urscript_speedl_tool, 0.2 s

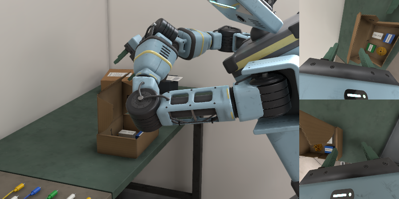R -15 551 1773, -38 92 -8, 8 12 99, 75. L -89 398 1597, -63 67 40, 63 74 -24, 64. Base. Camera 680, 0 30 95, 100 1 0

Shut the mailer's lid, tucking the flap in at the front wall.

speedl(in_tool([0.077, 0.055, 0.013, 0.26, 0.18, -0.86]), a=5) # right
rq_move(22) # right
speedl(in_tool([0.016, -0.097, 0.058, -0.98, 0.03, -0.15]), a=5) # left
rq_move(107) # left
set_base([0.000, 0.000, 0.00])
